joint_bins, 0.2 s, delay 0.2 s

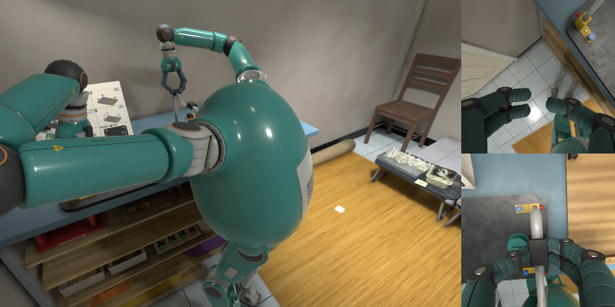R joints 103 81 -66 104 -71 104 -4, 430 -290 1108, -3 -3 -100, -59 -80 4, 18, tips 0 -18 144, 12 18 146, -12 18 146. L joints 109 103 -67 138 -69 97 -16, 308 314 1098, 14 13 -98, 24 -97 -10, 18, tips 0 18 129, 12 -17 131, -12 -17 131. Torso joints 467. Base. Camera -238 619 1466, 34 -77 -54, -92 -40 -1

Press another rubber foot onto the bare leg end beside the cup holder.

128 128 128 128 128 128 128 6 128 128 128 128 128 128 128 128 128 128 128 128 128 128 128 128 36 128 128 128 128 128 128 128 128 128 128 128 128 128
